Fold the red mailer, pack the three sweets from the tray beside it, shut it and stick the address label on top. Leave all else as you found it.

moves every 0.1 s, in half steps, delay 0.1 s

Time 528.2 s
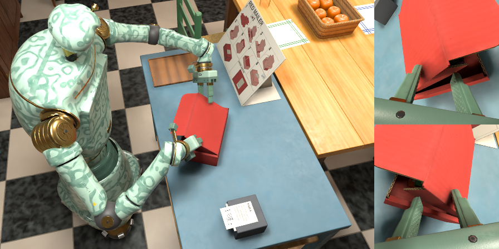C555 R505776423537570561578440521045e434768348 L519775473505570428440560554046e460754556

L500500498
L500496504500500500514
L502470528502496502500
L500436552506490502500
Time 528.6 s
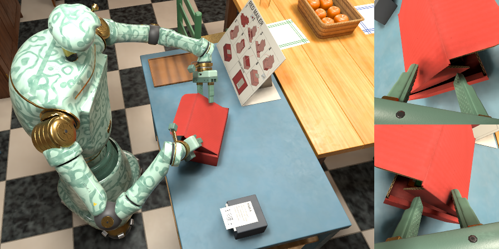C555 R505776423537570561578440521045e434768348 L519773475505570429439559554060e460752558

L494406549514478503500
L484390521523466506500
L466414474527456508500
L451452431529452510500
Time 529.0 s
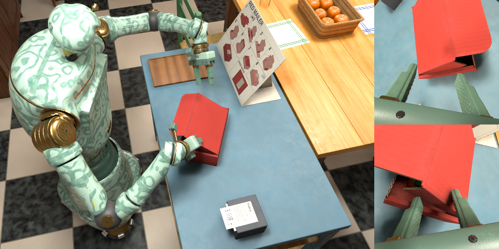C555 R506776423537570561578441521045e434768348 L515753479518580443426549546060e464737563

L445486406527454508500
L444510400525456506500
L449528408523462506500
R499498492500502502500 L458538421519468507500
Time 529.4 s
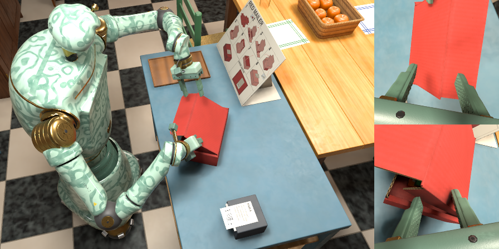C555 R506776423537570561578441521045e434768348 L504754458529590468412538528060e478726545

R509490457501510508500 L467544438514476505500
R526484424499524516500 L477542456510482503500
R567492423496544528500 L486524475
R606502442493562541500e578456528 L495508492
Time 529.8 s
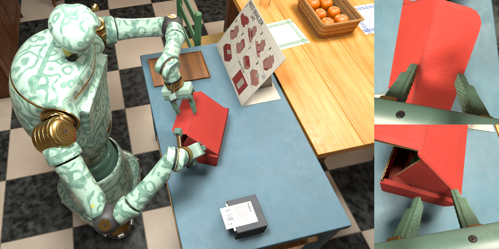C555 R513775410539575554587451506045e437762344 L498762448531593479408534518060e483724532

R622510471493568547500
R618516497493562543500
R589524538494540527500
R556532574497518508500
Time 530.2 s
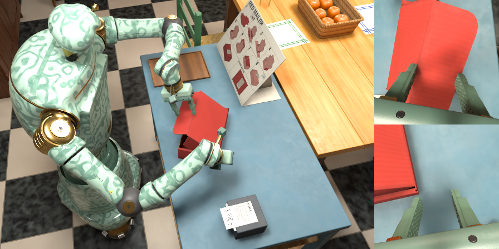C555 R537779409532588536593478469045e457752359 L498762448530593479408534518060e483724532

R527538572498506500500
R510540551
R500528528
hold
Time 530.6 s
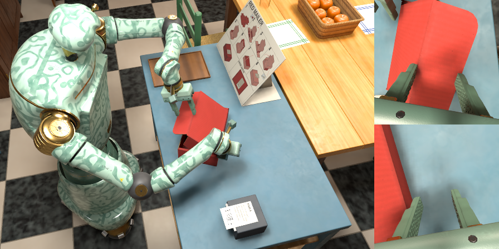C555 R541787420533588534592479467045e460754369 L498762448530593479408534518060e483724532

hold
hold
R496500502 L512494497
R492500503 L520492497
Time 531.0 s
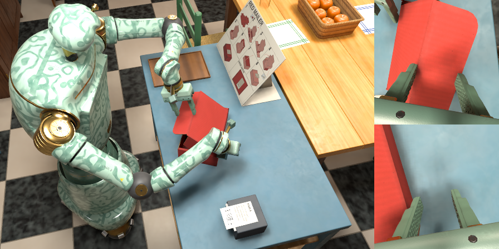C555 R540787421533588534592478467045e460755369 L499762448530593479408534518060e483724531

R492500503 L516504497
R494500502 L506520498
L502528498e496528496
L506528498e496528496
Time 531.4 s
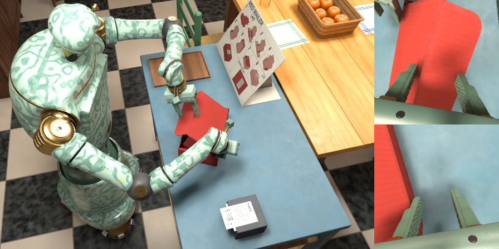C555 R539787421533588534592478467044e460755368 L501765447530593479408534518060e483727531

R498500500 L512524497e498522496
L518520497e498518494
L522516496e497516492
L524514496
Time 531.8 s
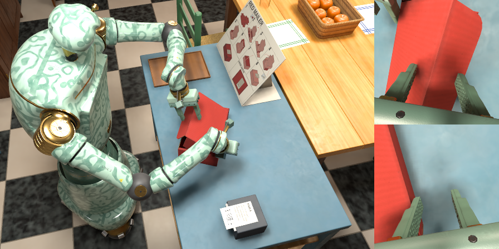C555 R539787421533588534592478467044e460755368 L505769447530593479407533518060e482731530

L522514494
L518514497
L510518497
L500524500
